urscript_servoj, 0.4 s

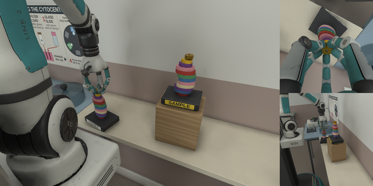R joints -23 -3 132 0 50 -37, 389 145 179, 0 0 -100, 49 87 0, 19, tips 0 -16 145, 16 -6 146, 11 14 147, -11 15 146, -16 -5 146. Torso joints 637. Camera -78 -296 523, 76 40 -51, 45 -89 -3
servoj([-0.4100, -0.0478, 2.3092, 0.0036, 0.8780, -0.6543])
rq_move(224)
set_thumb([0.000, -0.016, 0.145])
set_index([0.016, -0.006, 0.146])
set_middle([0.011, 0.014, 0.147])
set_ring([-0.011, 0.015, 0.146])
set_little([-0.016, -0.005, 0.146])
set_torso([0.637])

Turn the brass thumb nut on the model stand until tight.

servoj([-0.4090, -0.0494, 2.3128, 0.0019, 0.8755, 0.1861])
rq_move(248)
set_thumb([0.000, -0.005, 0.139])
set_index([0.001, 0.002, 0.137])
set_middle([-0.003, 0.000, 0.136])
set_ring([0.000, 0.001, 0.136])
set_little([0.001, -0.001, 0.135])
